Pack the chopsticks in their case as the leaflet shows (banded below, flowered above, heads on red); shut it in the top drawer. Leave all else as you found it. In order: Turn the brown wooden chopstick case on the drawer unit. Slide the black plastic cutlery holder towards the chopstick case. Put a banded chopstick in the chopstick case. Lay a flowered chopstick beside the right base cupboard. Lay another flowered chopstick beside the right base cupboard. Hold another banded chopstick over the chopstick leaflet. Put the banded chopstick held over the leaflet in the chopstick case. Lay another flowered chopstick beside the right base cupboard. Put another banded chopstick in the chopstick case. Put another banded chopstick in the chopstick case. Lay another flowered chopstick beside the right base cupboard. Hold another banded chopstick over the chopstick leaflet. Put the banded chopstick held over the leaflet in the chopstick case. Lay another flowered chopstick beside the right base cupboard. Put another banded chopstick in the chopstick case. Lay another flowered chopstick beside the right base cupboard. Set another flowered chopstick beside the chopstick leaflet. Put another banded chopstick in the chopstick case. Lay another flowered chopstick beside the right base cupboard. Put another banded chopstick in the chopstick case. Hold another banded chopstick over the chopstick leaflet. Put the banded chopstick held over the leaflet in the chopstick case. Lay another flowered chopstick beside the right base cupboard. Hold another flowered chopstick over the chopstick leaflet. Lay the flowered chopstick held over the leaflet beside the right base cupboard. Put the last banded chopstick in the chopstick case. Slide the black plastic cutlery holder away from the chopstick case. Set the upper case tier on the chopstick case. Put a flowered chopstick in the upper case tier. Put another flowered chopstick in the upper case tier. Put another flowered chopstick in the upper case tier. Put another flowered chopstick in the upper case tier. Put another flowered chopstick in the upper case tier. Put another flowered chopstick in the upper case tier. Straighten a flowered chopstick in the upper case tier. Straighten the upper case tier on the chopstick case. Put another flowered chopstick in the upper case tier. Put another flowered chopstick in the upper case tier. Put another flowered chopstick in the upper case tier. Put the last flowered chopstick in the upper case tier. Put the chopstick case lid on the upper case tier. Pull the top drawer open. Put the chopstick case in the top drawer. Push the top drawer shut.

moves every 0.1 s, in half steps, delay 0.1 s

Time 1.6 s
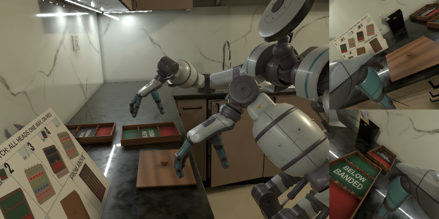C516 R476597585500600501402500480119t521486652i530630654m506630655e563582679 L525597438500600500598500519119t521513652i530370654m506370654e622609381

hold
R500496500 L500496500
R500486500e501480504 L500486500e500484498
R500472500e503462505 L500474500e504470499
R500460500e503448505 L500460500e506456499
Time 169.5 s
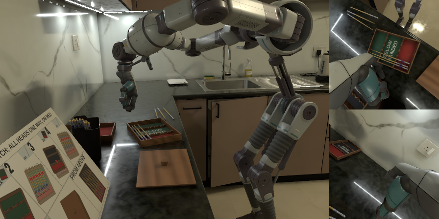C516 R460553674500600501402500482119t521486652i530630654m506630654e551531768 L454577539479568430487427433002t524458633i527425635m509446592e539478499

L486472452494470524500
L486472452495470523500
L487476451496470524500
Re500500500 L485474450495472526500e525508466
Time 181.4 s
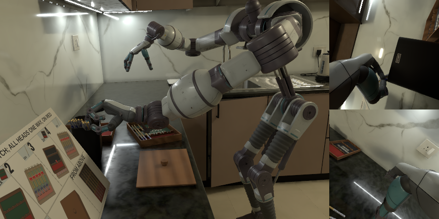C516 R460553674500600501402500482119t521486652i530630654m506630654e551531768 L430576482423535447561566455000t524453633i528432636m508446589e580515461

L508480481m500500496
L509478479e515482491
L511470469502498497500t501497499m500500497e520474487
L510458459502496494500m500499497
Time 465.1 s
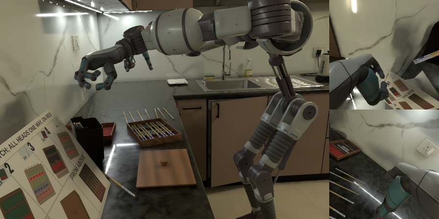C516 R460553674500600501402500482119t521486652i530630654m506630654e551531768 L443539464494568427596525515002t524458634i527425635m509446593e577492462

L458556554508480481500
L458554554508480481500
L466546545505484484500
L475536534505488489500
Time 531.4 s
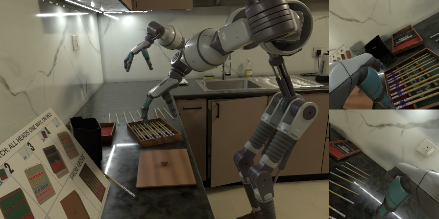C516 R460553674500600501402500482119t521486652i530630654m506630654e551531768 L490585535503600493590501545115t522511653i533377654m509373655e577493462

L425458468t500489500i500510500m500511500e491482506
L422458469501504503500t500489500i500511500m500511500e486480510
L421462468501504506500t500490500i500511500m500511500e486482510
L422466466501504506500t500490500i500511500m500511500e487490508
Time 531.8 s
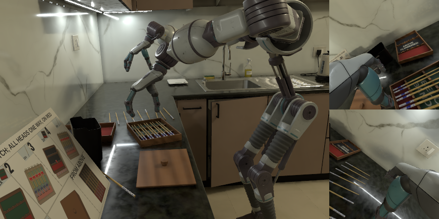C516 R460553674500600501402500482119t521486652i530630654m506630654e551531768 L474576529503600493591501542088t522497653i533391655m509386654e575488464

L422464466501504506500t500489500i500511500m500511500e487492508
L422468466501504506500t500490500i500511500m500511500e483494511
L421470468502504508500t500491500i500510500m500512500e479494515
L419472467502504508500t500491500i500505500m500512500e479496515
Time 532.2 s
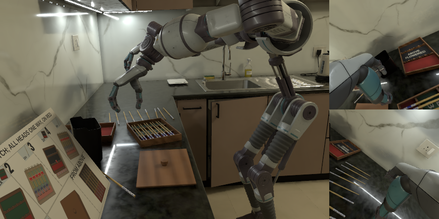C516 R460553674500600501402500482119t521486652i530630654m506630654e551531768 L458569522500600494592503539062t522485653i533405655m509400655e572486466

L419476467502504508500t500491500i500504500m501505500e479498515
L420478465502502508500t500497500m501504500e475502517
L427482469502502508500t500499500i500503500e475504517
L438486474502504508500t499500500i501500500e480508513
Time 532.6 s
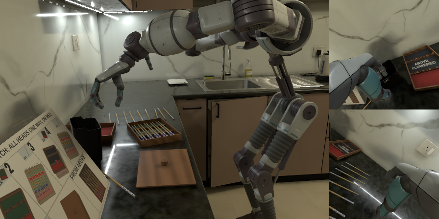C516 R460553674500600501402500482119t521486652i530630654m506630654e551531768 L441564515495600495593507537044t522475654i533411655m509410655e566485470

L463500483500502507500t500499500e491506506
L487514494t500495499i500501499m499502499
L500514500t500498500i499500500m499500500
L503512499t500498500
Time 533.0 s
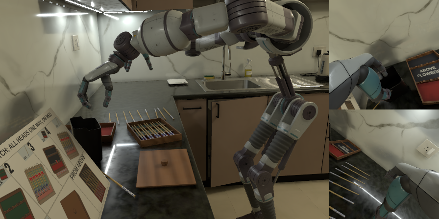C516 R460553674500600501402500482119t521486652i530630654m506630654e551531768 L432563512491600496593510536042t521475653i534412654m509412654e563486472

Li500499500
L500504500t500499500
hold
hold
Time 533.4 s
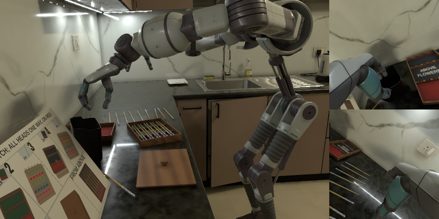C516 R460553674500600501402500482119t521486652i530630654m506630654e551531768 L432565512491599496593510536041t522473653i533412654m509412654e563487472

hold
L495532504500496500500
L490562505500492500500
L490572505500492500500e476530515
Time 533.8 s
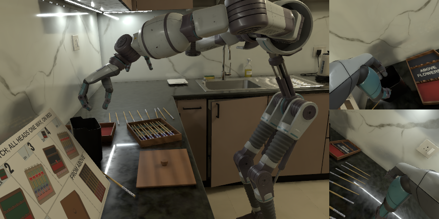C516 R460552674500600501402500482119t521486652i530630654m506630654e551530768 L432566512490599496592510537040t522473653i533412654m509412654e562488472

L490554505500494500500e482520512
L493538503e486514510
L498530499
L498524499
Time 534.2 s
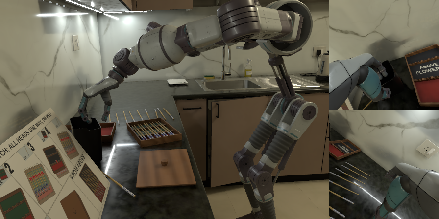C516 R460553674500600501402501482119t521486652i530630654m506630654e551531768 L429579513491600496591510541040t522473653i533412654m509412654e558494475

L498526499
L497526501
L498526499
L498514499
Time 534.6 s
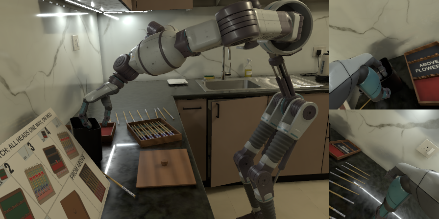C516 R460553674500600501402500482119t521486652i530630654m506630654e551531768 L429584512491600496591510541040t522473653i533412654m509412654e557497476

hold
hold
hold
Lt500498500m501502500
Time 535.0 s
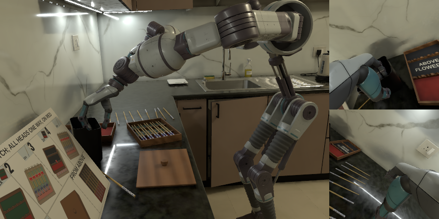C516 R460553674500600501402500482119t521486652i530630654m506630654e551531768 L429586512491599496591510541040t522473653i533412654m509412654e557498476

L500502500t500495500i500503501m501505500
Lt500495500
Lt500495500i500504500m500505500
Lt500496500i500506500m500505500
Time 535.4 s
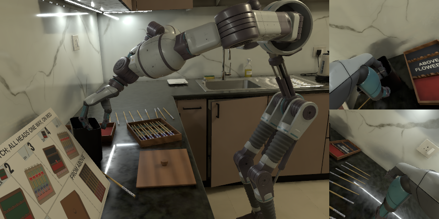C516 R460553674500600501402500482119t521486652i530630654m506630654e551531768 L429586512491599496591510541033t522468653i533414655m509416654e557498476

Lt500496500i500506500m500505500
Lt499496500i500505500m500505500
Lt499496500i500506500m500505500
Lt500496500i500506500m500505500
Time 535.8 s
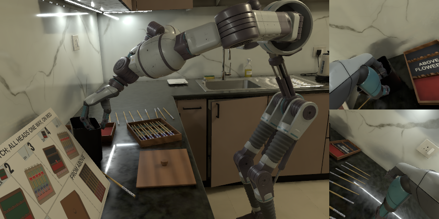C516 R460553674500600501402500482119t521486652i530630654m506630654e551531768 L429586512491599496591510541022t522463653i533421655m509422655e557498476

Lt500495500i500506500m500505500
Lt500495500i500506500m500505500
Lt500495500i500506500m500505500
Lt500495500i500506500m500505500
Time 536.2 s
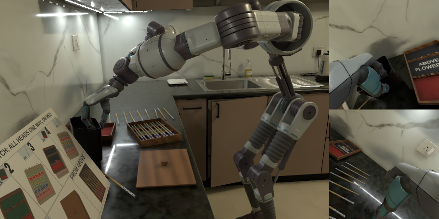C516 R460553674500600501402500482119t521486652i530630654m506630654e551531768 L429586512491599496591510541010t521458653i534428655m509428655e557498476

Lt500495500i500507500m500506500
Lt500495500m500505500
Lt500499499i500502499m500501499
Lt500494498i499503498m499502498
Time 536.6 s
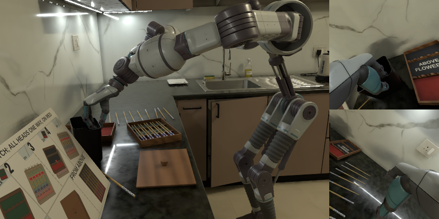C516 R460553674500600501402500482119t521486652i530630654m506630654e551531768 L429586512491599496591510541000t522454654i534434656m510433655e557498476

Lt501489496i499505497m499504497
Lt501485495i498507497m499506497
hold
Lm499506497
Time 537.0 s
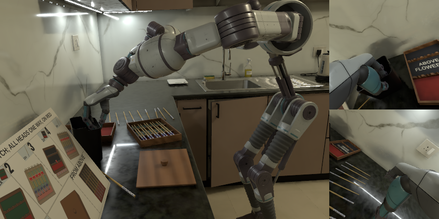C516 R460553674500600501402500482119t521486652i530630654m506630654e551531768 L429586512491599496591510541000t521453653i534434654m509433654e557498476

hold
Lt502488496
L498500499
L493500496500502500500
L485500490500506500500
L476500482500512500500e498494503
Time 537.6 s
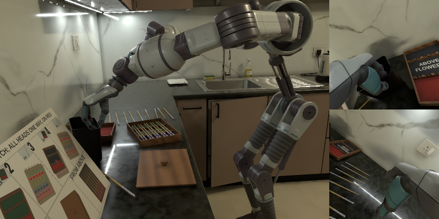C516 R460553674500600501402500482119t521486652i530630654m506630654e551531768 L428586512491599496591510540000t521453653i533434654m508434654e557498476

L470500476500518500500
L464500472500522500500
L460502469502522501500
L456500469502522501500
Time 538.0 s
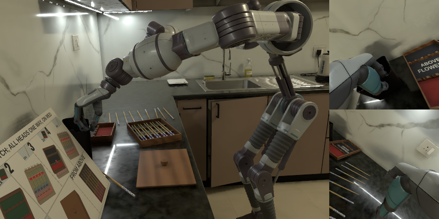C516 R460553674500600501402500482119t521486652i530630654m506630654e551531768 L421586507491600497596510528000t521453653i533434654m508434654e555498477

L456500469500524500500
L456500469500524500500e480508520
L457500467501524503500
L457500467501524503500
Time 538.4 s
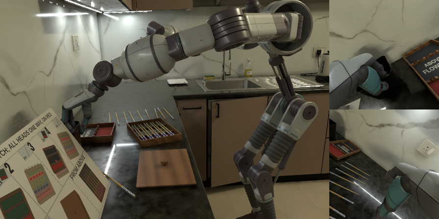C516 R460553674500600501402500482119t521486652i530630654m506630654e551531768 L412586501491600499599509511000t521453653i533434654m508434654e552500481

L459502468500522500500
L464500472500520500500
L470500480499516502500
L479502484499512502500
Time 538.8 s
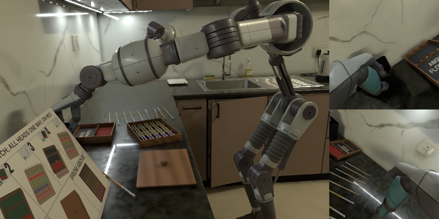C516 R460553674500600501402500482119t521486652i530630654m506630654e551531768 L404586495491600501599509496000t521453653i533434654m508434654e547507486

L485500490499508502500
L491500492
L493500496500504500500
L497500498500502500500
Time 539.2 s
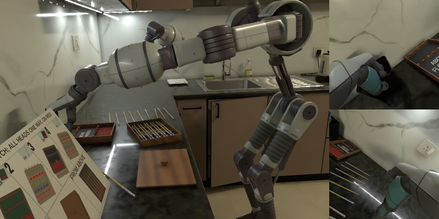C516 R460553674500600501402500482119t521486652i530630654m506630654e551531768 L401586493490599501599510491000t521453653i533434654m508434654e544511490

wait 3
Lt501490497i499505498m500504498
Lt500497499i500502499m500501499
Lt500501500i500499500m500499500
hold
Lt500501500i500499500m500499500
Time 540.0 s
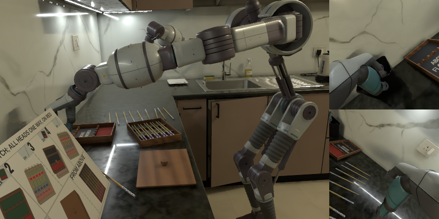C516 R460553674500600501402500482119t521486652i530630654m506630654e551531768 L401586493490599501599510491001t521454653i534433654m509433654e543512490

Li500499500m500499500
Lt500503500i500497500m500497500
Lt500507500i500491500m500493500
Lt500511500i500488500m500489500
Li500489500m500490500
Lt500505500
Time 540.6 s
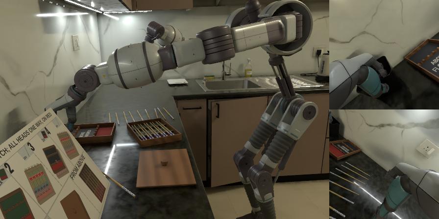C516 R460553674500600501402500482119t521486652i530630654m506630654e551531768 L401586493490599501599510491015t521461653i533425654m509426654e543512490

hold
hold
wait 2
L500488500t500502500i500498500m500497500
L500476500t500505500i500494500m500494500
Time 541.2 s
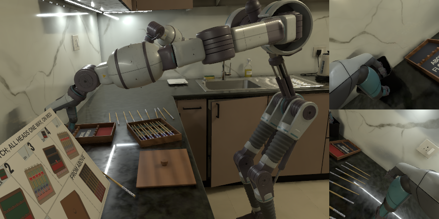C516 R460553674500600501402500482119t521486652i530630654m506630654e551531768 L401586493490599501599510491026t521466653i533419654m509419654e543512490

L500460500t500508500i500491500m500491500
L500454500t500511500i500489500m500489500e502470494
L500442500t500511500i500489500m500489500e503462492
L501438506t500512500i500489500m500489500
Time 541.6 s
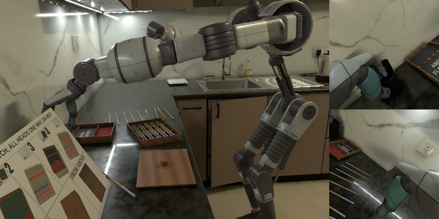C516 R460553674500600501402500482119t521486652i530630654m506630654e551531768 L401579493490599501599510491042t521473653i534410654m509411654e544508489

L500442529501500498500t501512500i500489500m500489500
L500452555500498496500t501512500i500489500m500488500
L503470580499498494500t501512500i500489500m500488500e491460511
L504482593499498494500t500512500i500489500m500489500e489462514
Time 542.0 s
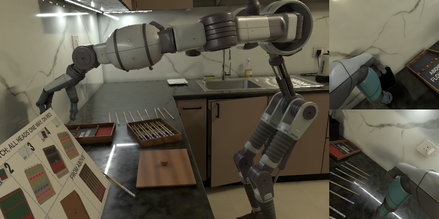C516 R460553674500600501402500482119t521486652i530630654m506630654e551531768 L401568498491600501599509491070t521487653i534397654m509397654e545501488

L504498600499498494500t500511500i500489500m500489500e484470521
L504510600500496496500t500511500i500489500m500489500e480480523
L502520597500496496500t500511500i500489500m500489500e480486527
L504532593500498496500t500509500i500495501m500491501e479494529
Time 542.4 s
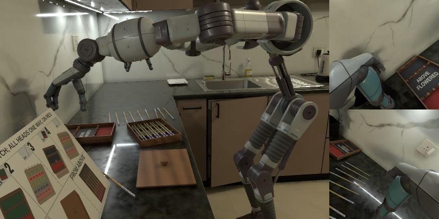C516 R460553674500600501402500482119t521486652i530630654m506630654e551531768 L402566518494600500600506493099t521502653i534382655m509382654e542494492

L503542590499498497500i500495500e475504531
L504550586499498497500i500498500m500498500e477508532
L505556584e475512534
L504560579e474516536
